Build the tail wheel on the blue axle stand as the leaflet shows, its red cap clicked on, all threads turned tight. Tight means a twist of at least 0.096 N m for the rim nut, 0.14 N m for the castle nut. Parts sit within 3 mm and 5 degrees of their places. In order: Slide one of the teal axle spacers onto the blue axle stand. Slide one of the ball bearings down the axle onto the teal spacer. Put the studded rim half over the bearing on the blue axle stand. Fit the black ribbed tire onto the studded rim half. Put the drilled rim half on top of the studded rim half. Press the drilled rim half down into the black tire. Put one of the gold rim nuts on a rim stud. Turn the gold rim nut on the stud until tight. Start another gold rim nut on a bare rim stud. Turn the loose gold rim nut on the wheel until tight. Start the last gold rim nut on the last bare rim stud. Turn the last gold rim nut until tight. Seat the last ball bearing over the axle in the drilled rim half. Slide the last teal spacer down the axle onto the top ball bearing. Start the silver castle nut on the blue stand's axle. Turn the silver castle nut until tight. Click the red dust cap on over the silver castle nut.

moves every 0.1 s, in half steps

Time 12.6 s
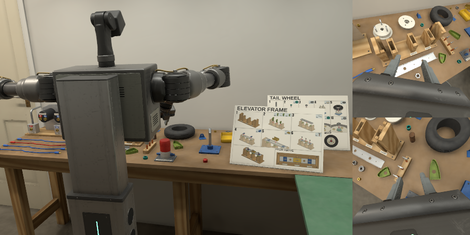C515 R477618651479583552593500537045e551550611 L368606675552569549569500427055e286551600

R580474550488524496500 L469438555498454503500
R559480539492520497500 L478454541499464502500
R531492519 L488478521499480502500
R511496509498504499500
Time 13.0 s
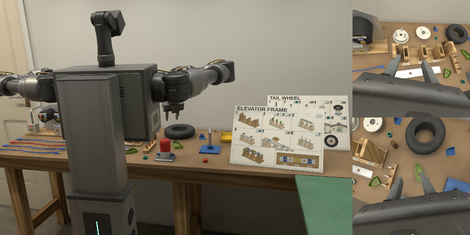C515 R490614659488586549597500524045e555545608 L364596684537571560585500447055e288547605

L499500502500498500500
hold
hold
hold
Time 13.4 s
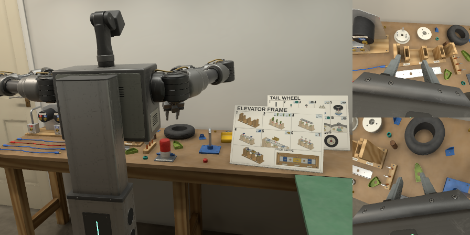C515 R490614659488587549597500524045e555545608 L363596684537571560586500448055e288547605

hold
L502500497
hold
hold
hold
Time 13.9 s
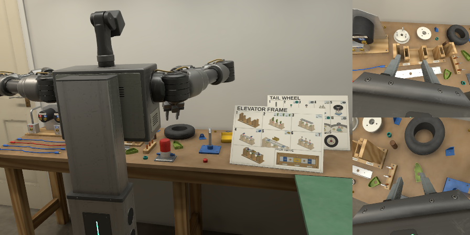C515 R490614659488587549597500524045e555545608 L364596684537571560585500448055e289547605

B500500497
B500500490
B500500478
R504500498 L504500501 B500500466
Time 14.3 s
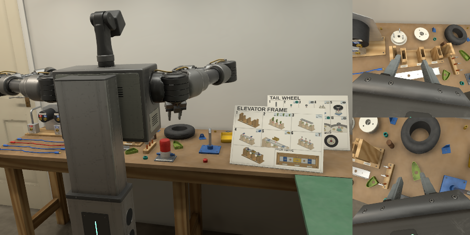C515 R495614657490587549598500520045e557545605 L370596687540571559583500444055e291547609

B500500455
B500500446
L503500500 B500500438
R501500498 L502500501 B500500431
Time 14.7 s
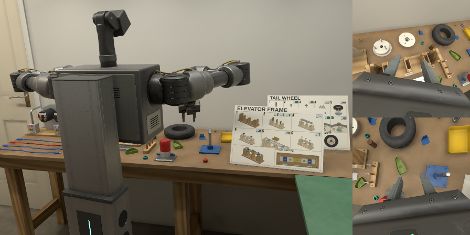C515 R516614644498587550600500503045e568545584 L398597695549571551573500432055e305548630

B500500425
L503498500 B500500421
B500500420
B500500420
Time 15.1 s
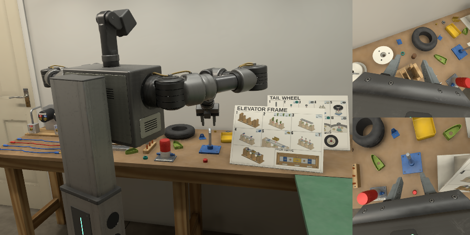C515 R541614621510587549598500480045e577545552 L438596698559571539555500416055e332548656

B500500421
B500500426
B500500430
B500500437
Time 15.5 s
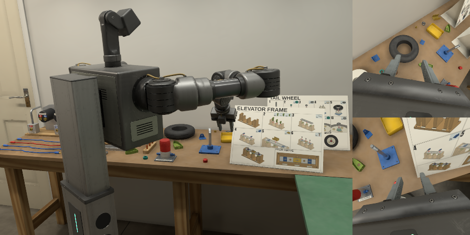C515 R558614595520587546591500459045e579545519 L474596693566571525536500407055e363548675

B500500444
B500500455
L496500499 B500500465
L494500501 B500500476
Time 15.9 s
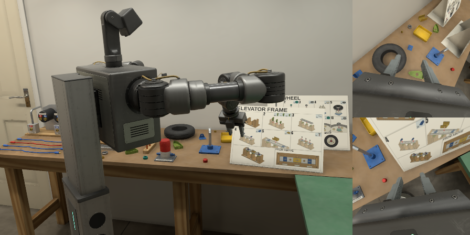C515 R566614579526587543586500448045e576545498 L494596685569571517524500403055e384548683

R498498503 B500500488
R496498505 L496500502
R498500503
L499500502
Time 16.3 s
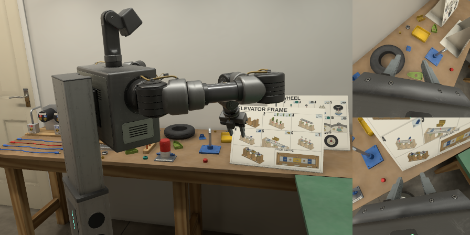C515 R566614578526587542585500447045e575545495 L496596685569571516522500403055e387548684

hold
hold
hold
hold
L496500502
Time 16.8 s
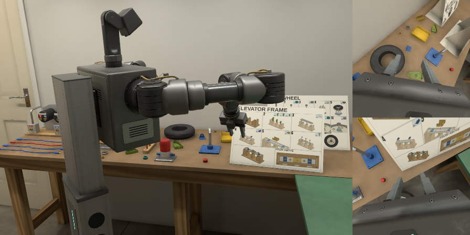C515 R566614578526587543585500447045e575545495 L496596685569571516522500403055e387548684

L482500514500504500500
L463506527500510500500
L442528544500514500500
L427552554500516500490
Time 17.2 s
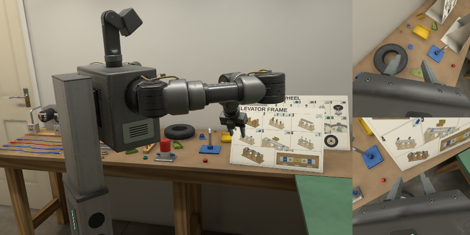C515 R566614578526587543585500447045e575545495 L489599690570571512517500401055e379548682

L418568562500518500500
L419574564500518500500
L420578562500518500500
L422578560500516500500
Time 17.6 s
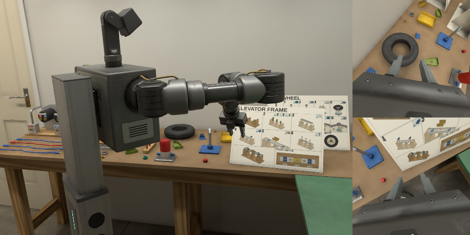C515 R566614578526587543585500447045e575545495 L473613703570571502504500400045e368550677

L420580559500516500500
L421580558500516500500
L424578557501516498500
L433572552500516500500
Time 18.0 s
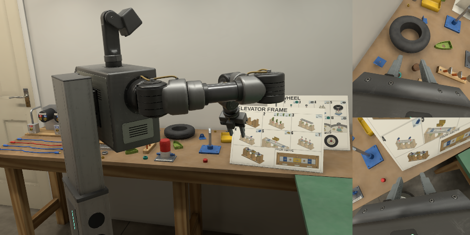C515 R566614578526587543585500447045e575545495 L457630715571570494492500400045e368552677

L446560539502514501500
L462542529502510501500
L480522515
hold
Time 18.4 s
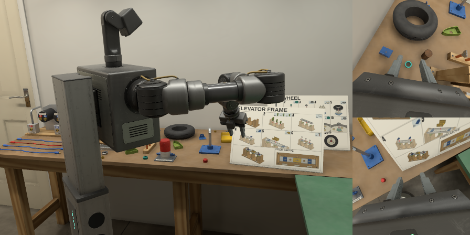C515 R566614578526587542585500447045e575545495 L448639722570571489484500401045e372555678

hold
hold
hold
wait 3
L499498502
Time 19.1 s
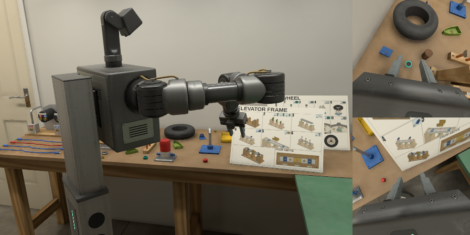C515 R566614578526587543585500447045e575545495 L448639722570571489485500401045e372555678

hold
hold
hold
L503526500
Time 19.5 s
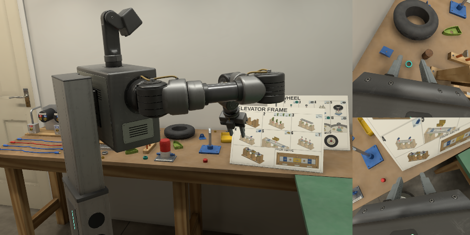C515 R566614578526587543585500447045e575545495 L448639722570571490485500401045e372555678

L504552498
L506568499
L507562501
L511550499
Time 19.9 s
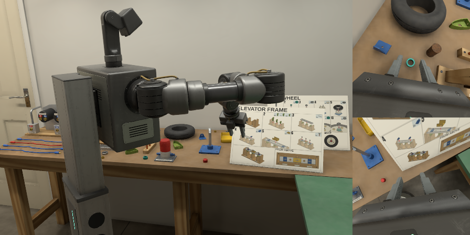C515 R566614578526587542585500447045e575545495 L449652722570571489485500401045e378561680

L512534497
L510518497500500500500
L504506498500500500460
L500500500500500500460
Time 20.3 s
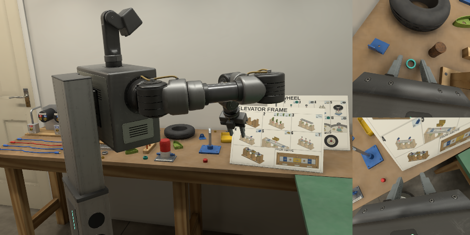C515 R566614578526587543585500447045e575545495 L451656722570571489484500401045e380565680

L497500500500500500460
L499498502500500500460
L500500500500500500472
hold
hold
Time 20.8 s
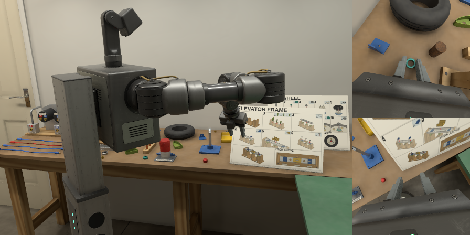C515 R566614578526587543585500447045e575545495 L451656722570571489484500401025e380565680

hold
L507474498500502500500
L518450494500506500500
L544430483500520500500e516464512
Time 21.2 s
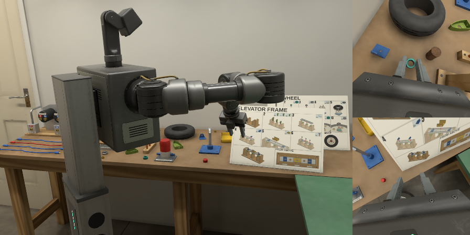C515 R566614578526587542585500447045e575545495 L453650721569571487482500402025e379562680

L571426472500532500500
L594432462500536500500
L604444452500532500500
L607452445500526500500
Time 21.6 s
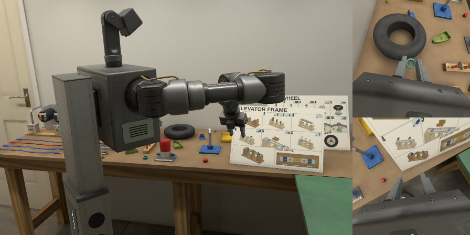C515 R566614578526587542585500447045e575545495 L472637713565571471460500409025e390557684

L606458441500522500500
L605464435500518500500
L601470430500512500500
L601474424500506500500
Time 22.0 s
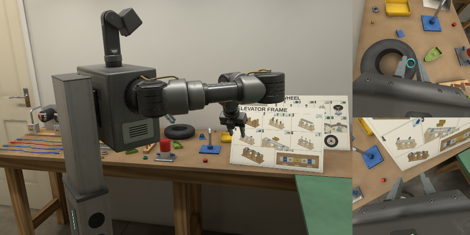C515 R566614578526587542585500447045e575545495 L494630699561571465450500414025e402555686

L596476420
L593478415
L589480410498496499500
L584482406498490499500
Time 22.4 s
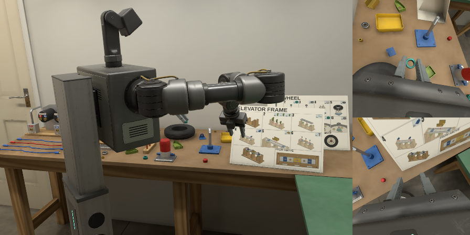C515 R566614578526587542585500447045e575545495 L513625681562571465451500413025e411556686

L581482404500486500500e542502498
L575482401500482500500e548500497
L569484399500478500500
L561486400500470500500
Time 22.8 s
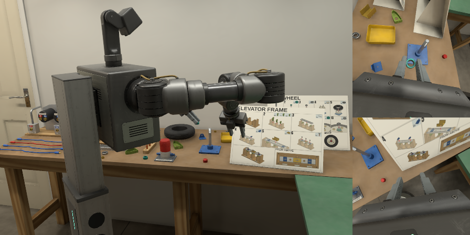C515 R566614578526587542585500447045e575545495 L528622661566571474464500407025e421557686

L552488406500466500500
L540488424500468497500
L525492449501474498500
L513496474
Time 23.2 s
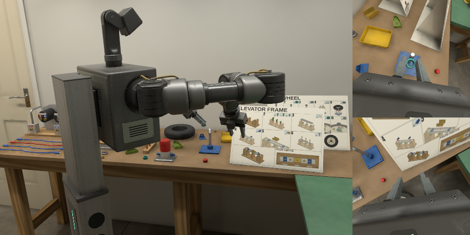C515 R566614578526587543585500447045e575545495 L535620647570571488484500401025e431559684

L505498491500494500500
hold
hold
hold
hold
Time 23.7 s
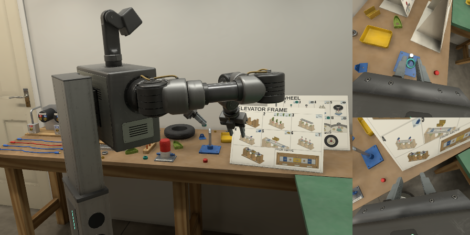C515 R566614578526587543585500447045e575545495 L535620646570571489485500401025e432559683

L522504495
L542508492
L542510492
L527512495
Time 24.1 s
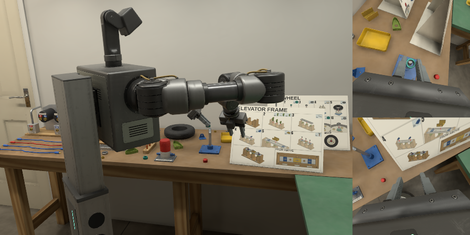C515 R566614578526587542585500447045e575545495 L541622645570571489485500401025e438560682

L510514497
L500516500
L497524500e501508498
L500534500
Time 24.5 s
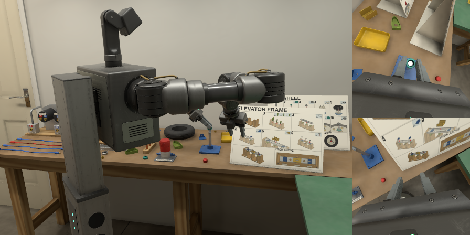C515 R566614578526587543585500447045e575545495 L543625645570570489485500401025e440562681

L500552500
L500566500
L497576500
L497574500
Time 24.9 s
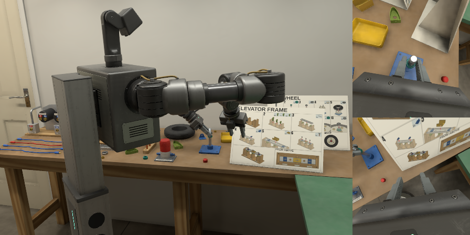C515 R566614578526587543585500447045e575545495 L543638645570571489485500401025e440570679

L500562500
L500548500
L500526500
hold
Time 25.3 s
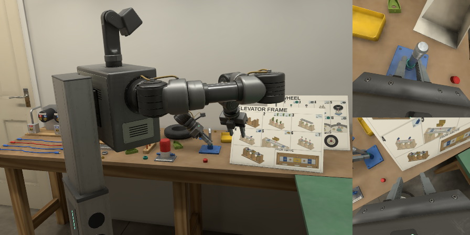C515 R566614578526587543585500447045e575545495 L543648645570571489485500401025e440576677

L498500499
hold
hold
L500500500500500500513
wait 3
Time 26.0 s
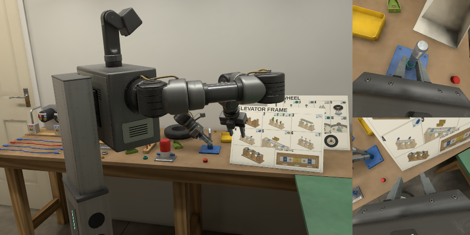C515 R566614578526587543585500447045e575545495 L543648645570570489485500401025e440576677

hold
hold
hold
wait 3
L486486502
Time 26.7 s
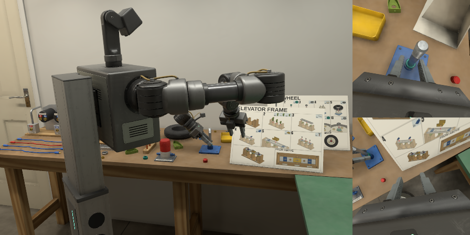C515 R566614578526587543585500447045e575545495 L543648645570570489485500401038e440576677

L469472504
L457462507
L451456507
L448450507500498500500
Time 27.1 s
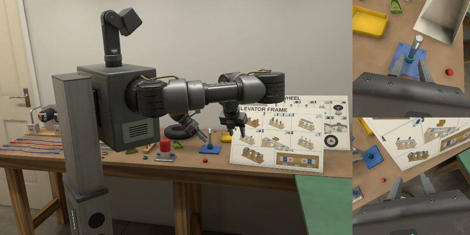C515 R566614578526587543585500447045e575545495 L535641646570570489485500401038e432572681

L443446508500494500500
L421456509499492502500e428466520
L402468512499490502500e412466517
L396484512500490500500
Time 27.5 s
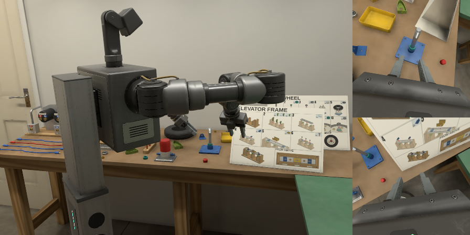C515 R566614578526587543585500447045e575545495 L519633648570571493490500400038e418565685

L407492511500492500500
L427500509500494500500
L448500507500494500500
L473500502
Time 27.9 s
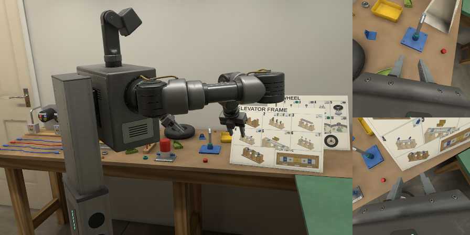C515 R566614578526587543585500447045e575545495 L503631650571570497496500400038e402563685

hold
hold
hold
R500496500 L500498500
R500486500e500486500 L500486500e502484501
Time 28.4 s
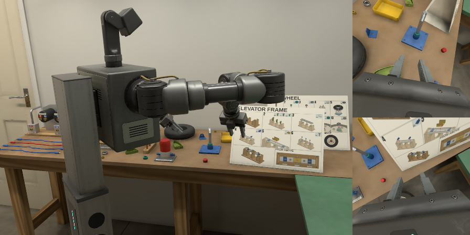C515 R566614578526587542585500447045e575545495 L502631650571571497496500400038e401563685

R500472500e500472500 L500472500e502470501
R498458499e500460500 L500456500e500458500
R498446499e500450500 L500446500e500452500
R500446500e500448500 L500446500e500450500
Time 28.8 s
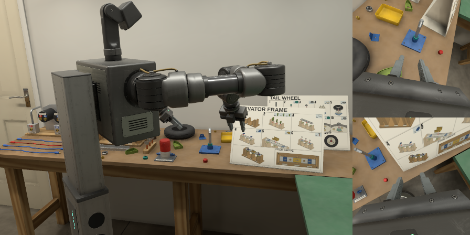C515 R566606578526587542585500447045e575537495 L502623650571571497496500400038e401555685

R500450500e500452500 L500452500e500452500
R500452500e500454500 L500454500e500454500
R500454500e500454500 L500454500e500454500
R500456500e500454500 L498456499e500456500
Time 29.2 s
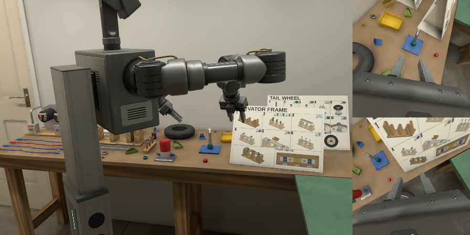C515 R566596578526587542585500447045e575527495 L502613650571571497496500400038e401545685

R500458500e500458500 L498458499e500458500
R500462500e500462500 L500462500e500462500
R500464500e500464500 L500464500e501462498
R500462500e500460500 L500462500e501460498
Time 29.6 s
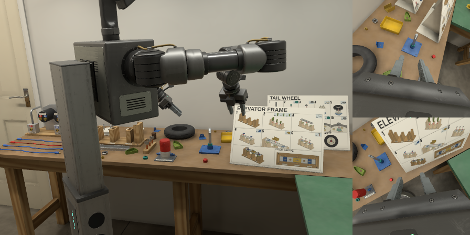C515 R566588578526587542585500447045e575519495 L502605650571571497496500400038e401537685

R500464500e500462500 L500466500e501462498
R500476500e500474500 L500476500e501474498
hold
hold
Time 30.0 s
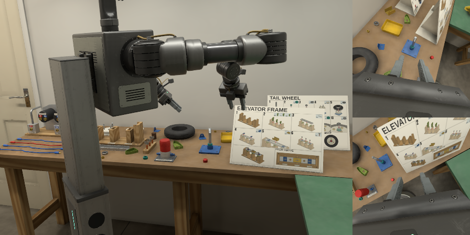C515 R566583578526587543585500447045e575513495 L502600650571571497496500400038e401532685

hold
hold
hold
L477494497500494500500
